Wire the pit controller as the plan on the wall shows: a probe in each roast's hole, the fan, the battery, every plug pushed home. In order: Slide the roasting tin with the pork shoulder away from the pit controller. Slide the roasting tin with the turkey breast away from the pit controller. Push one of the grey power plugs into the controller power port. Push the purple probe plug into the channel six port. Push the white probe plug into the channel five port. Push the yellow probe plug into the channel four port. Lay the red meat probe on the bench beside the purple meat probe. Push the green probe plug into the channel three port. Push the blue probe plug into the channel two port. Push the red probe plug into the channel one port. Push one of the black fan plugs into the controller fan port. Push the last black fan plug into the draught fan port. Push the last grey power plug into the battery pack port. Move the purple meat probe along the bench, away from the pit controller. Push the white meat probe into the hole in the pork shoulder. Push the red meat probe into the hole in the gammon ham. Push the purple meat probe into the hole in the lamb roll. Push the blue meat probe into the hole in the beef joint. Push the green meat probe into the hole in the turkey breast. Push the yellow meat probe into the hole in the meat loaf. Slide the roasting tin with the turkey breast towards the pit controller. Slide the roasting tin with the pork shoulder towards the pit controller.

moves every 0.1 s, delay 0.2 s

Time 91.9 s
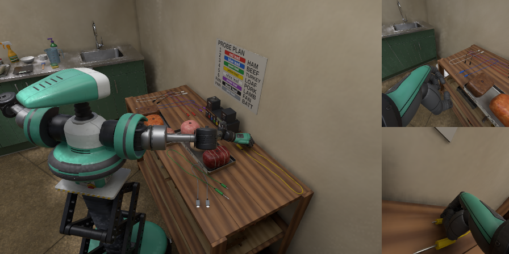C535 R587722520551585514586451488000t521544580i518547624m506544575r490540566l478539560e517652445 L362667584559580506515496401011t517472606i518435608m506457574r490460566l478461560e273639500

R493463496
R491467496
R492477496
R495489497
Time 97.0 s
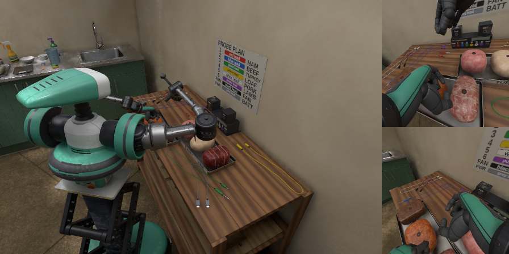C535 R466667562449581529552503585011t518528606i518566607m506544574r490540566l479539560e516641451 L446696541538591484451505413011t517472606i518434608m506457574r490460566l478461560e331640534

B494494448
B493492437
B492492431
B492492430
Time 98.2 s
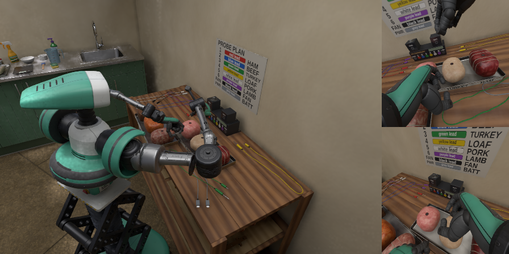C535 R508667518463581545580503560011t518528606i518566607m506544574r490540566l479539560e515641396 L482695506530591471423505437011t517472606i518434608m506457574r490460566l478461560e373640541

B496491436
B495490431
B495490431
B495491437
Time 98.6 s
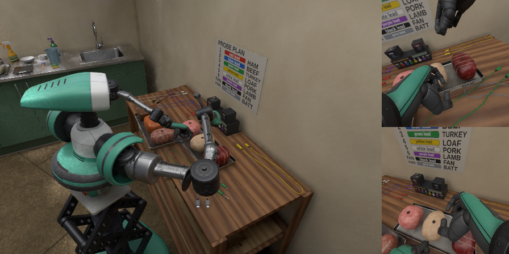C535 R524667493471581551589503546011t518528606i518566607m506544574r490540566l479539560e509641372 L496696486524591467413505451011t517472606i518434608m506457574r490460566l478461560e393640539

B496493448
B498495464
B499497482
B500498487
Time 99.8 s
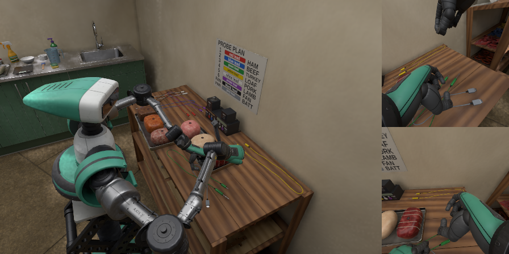C535 R542667429493581558600503507011t518528606i518566607m506544574r490540566l479539560e481641323 L513695433509591460401505489011t517472606i518434608m506457574r490460566l478461560e441640522

B499494462
B500497479
hold
hold
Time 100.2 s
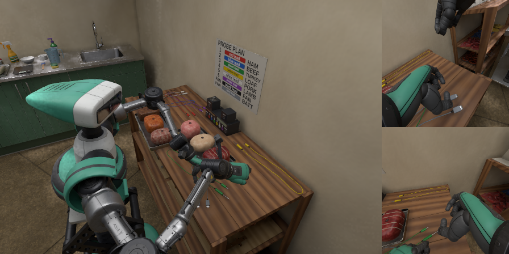C535 R543667409500581559600503496011t518528606i518566607m506544574r490540566l479539560e470641312 L515695417505591460400505500011t517472606i518434608m506457574r490460566l478461560e453640514

hold
hold
hold
hold
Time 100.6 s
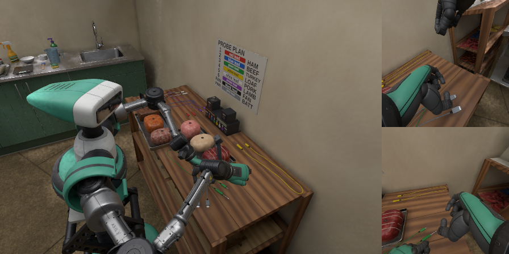C535 R543667410500581559600503495011t518528606i518566607m506544574r490540566l479539560e470641312 L515695418505591459400505500011t517472606i518434608m506457574r490460566l478461560e453640515

hold
hold
L500510500
L500521499
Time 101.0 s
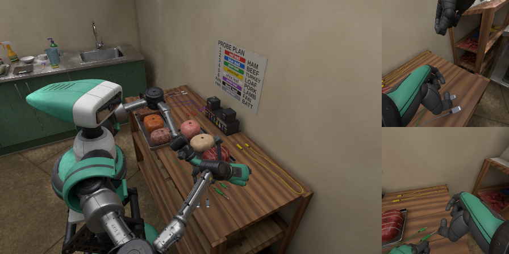C535 R543667410500581559600503495011t518528606i518566607m506544574r490540566l479539560e470641312 L515695418505591459400505500011t517472606i518435608m506457574r490460566l478461560e453640515

L499534499
L500539500e502522497
L500539500e502520496
L500533500
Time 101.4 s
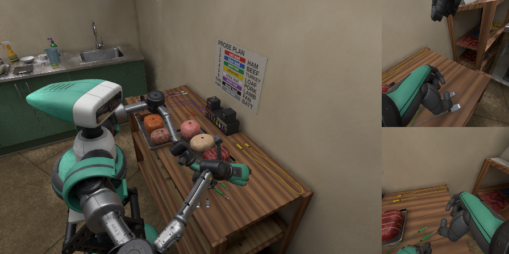C535 R543667410500581559600503495011t518528606i518566607m506544574r490540566l479539560e470641312 L515707417505591459400505501011t517472606i518434608m506457574r490460566l478461560e454647514

L500526500
L500519500
L500511500
hold
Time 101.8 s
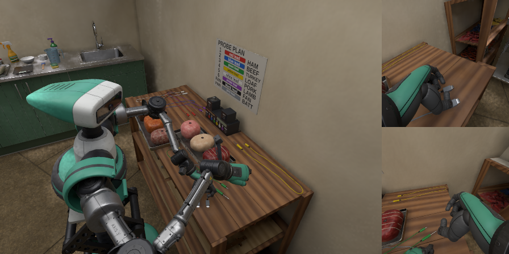C535 R543667410500581559600503495011t518528606i518566607m506544574r490540566l479539560e470641312 L515719417505591459400505501011t517472606i518435608m506457574r490460566l478461560e454653512

hold
hold
hold
L501500500500500496500
L504501500500500491500
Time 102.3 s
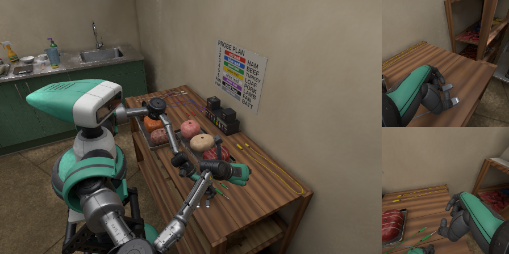C535 R543667410500581559600503495011t518528606i518566607m506544574r490540566l479539560e470641312 L515720417505591459400505501011t517472606i518434608m506457574r490460566l478461560e454654512

L506502500500500487500
L508502501500499484500
L508503501500499482500e494522502
L507504500499500482500e493522501
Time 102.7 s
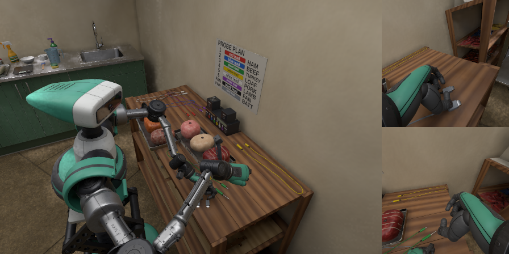C535 R543667410500581559600503495011t518528606i518566607m506544574r490540566l479539560e470641312 L517721417519589460402521501011t517472606i518434608m506457574r490460566l478461560e452660513

L506508500499500486500
L503512500500500492500
L497511500500500499500
L491510500500500504500
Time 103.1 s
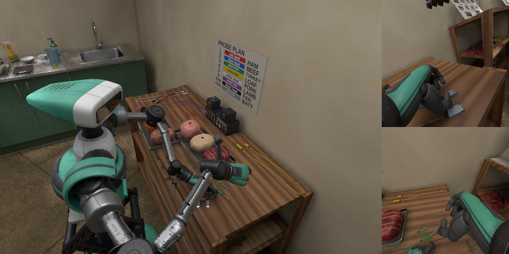C535 R542667410500581559600503496011t518528606i518566607m506544574r490540566l479539560e470641312 L521723418536584459408540500009t518470605i518434608m506457574r490460566l478461560e450667513

L492510500500500510500t499505502
L497510501500500515500t498507503
L500510501500500518500t497510504e510480494
L500509500501500518500t497511504
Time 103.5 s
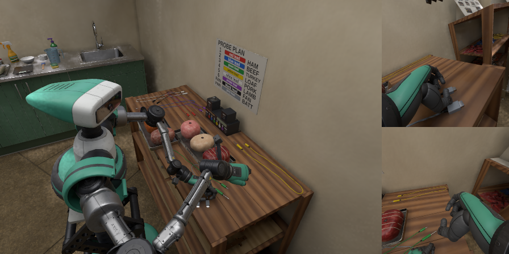C535 R542667410500581559600503495011t518528606i518566607m506544574r490540566l479539560e470641312 L519724418526587459404528500004t520465604i518434608m506457574r490460566l478461560e451664513

L500507500501500515500t496512503
L500505500500501511500t496509502
L501504501500500506500t500499499
L500507501t501495499
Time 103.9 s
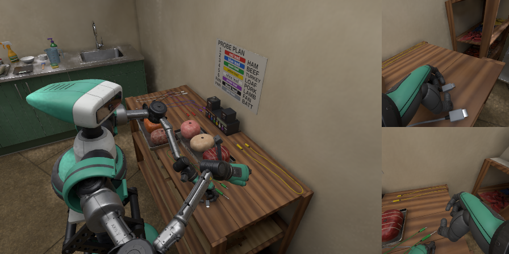C535 R543667410500581559600503495011t518528606i518566607m506544574r490540566l479539560e470641312 L518727418506591459400507500016t516477608i518435608m506457574r490460566l478461560e455657510

L499506500
L500504501500500500500t501497500
Lt500497500
hold
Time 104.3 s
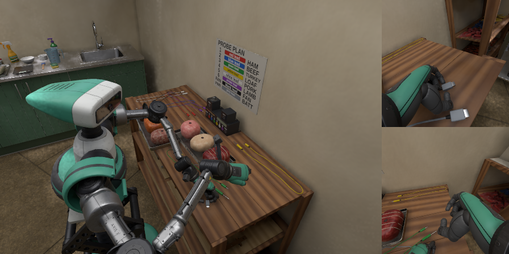C535 R542667410500581559600503496011t518528606i518566607m506544574r490540566l479539560e470641312 L518728418504591459400505500012t518473606i518434608m506457574r490460566l478461560e455658510

Li500503500
Lt499496501i500505500
hold
Li501505500
